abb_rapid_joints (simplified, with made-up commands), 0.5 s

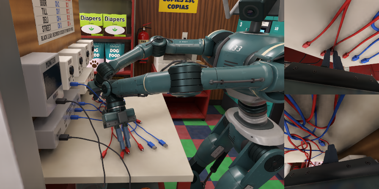R joints 92 5 -118 45 -104 76 -78, 670 -188 39, 31 -48 -82, 83 56 -1, 0. L joints 90 11 -114 61 -88 103 -17, 514 184 20, -24 51 -83, -91 -42 1, 11. Torso joints 403. Base. Camera 509 766 456, -8 -92 -38, -100 7 4
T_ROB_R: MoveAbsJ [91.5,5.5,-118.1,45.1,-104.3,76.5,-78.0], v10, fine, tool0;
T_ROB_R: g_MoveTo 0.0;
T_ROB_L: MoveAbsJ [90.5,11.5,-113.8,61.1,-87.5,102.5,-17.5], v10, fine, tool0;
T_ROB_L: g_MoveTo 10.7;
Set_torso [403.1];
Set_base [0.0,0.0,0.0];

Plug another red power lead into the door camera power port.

T_ROB_R: MoveAbsJ [93.8,12.2,-119.6,58.5,-106.4,76.4,-71.1], v150, fine, tool0;
T_ROB_R: g_MoveTo 22.0;
T_ROB_L: g_MoveTo 0.0;
